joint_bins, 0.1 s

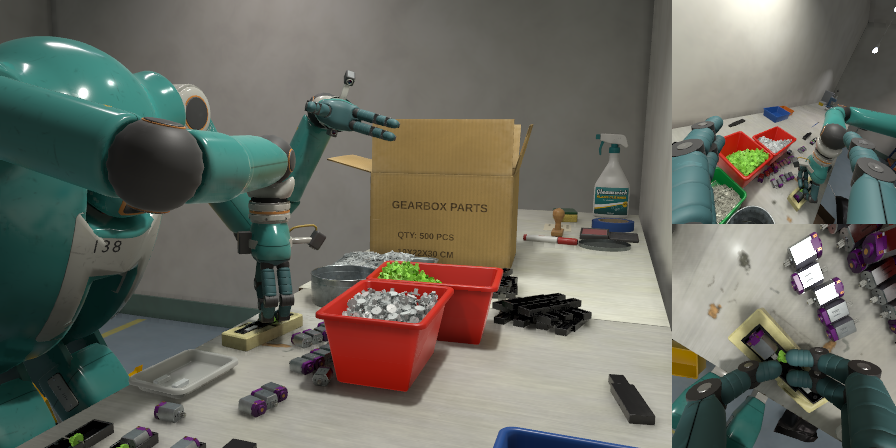R joints 100 30 -76 110 -103 90 -31, 368 35 23, 0 -1 -100, 67 -74 0, 4, tips 0 -11 130, 12 10 130, -12 10 131. L joints 27 39 49 133 -71 76 -98, 406 271 316, 56 -82 -7, -78 -56 27, 126, tips 0 75 145, 12 -74 147, -12 -74 147. Torso joints 390. Camera 816 -807 316, -37 91 -16, 93 38 0

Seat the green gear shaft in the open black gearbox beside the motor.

128 128 128 128 128 128 128 7 128 128 128 128 128 128 128 128 128 128 128 128 128 128 128 128 255 128 128 128 128 128 128 128 128 128 128
